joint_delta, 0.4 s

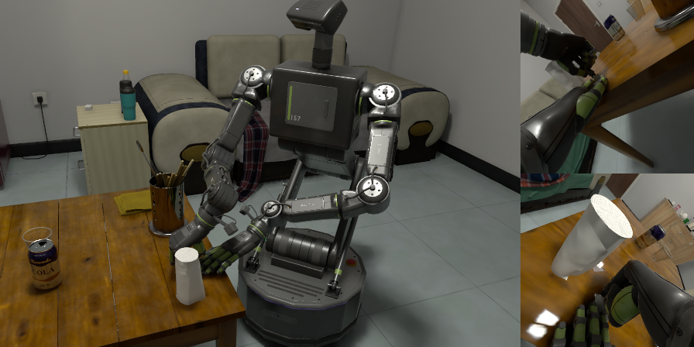R joints 46 6 -39 64 -5 -89 68, 615 -157 581, -4 -5 -100, 76 -64 0, 0, tips 21 44 80, 17 47 124, 6 44 74, -10 40 66, -22 39 60. L joints 50 10 -93 80 -9 -50 78, 515 -90 518, 36 -10 -93, -82 45 -37, 30, tips 55 -104 74, 27 -144 96, 4 -154 101, -18 -145 97, -40 -123 85. Torso joints 196. Camera 1427 360 1323, -84 -33 -43, -39 92 5

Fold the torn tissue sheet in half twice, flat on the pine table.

R499499500495501503500501t500500500i499503501m500499501r500500501l499500500 L560559454480578703419484t500500500i501506506m501505505r500501501l500500500
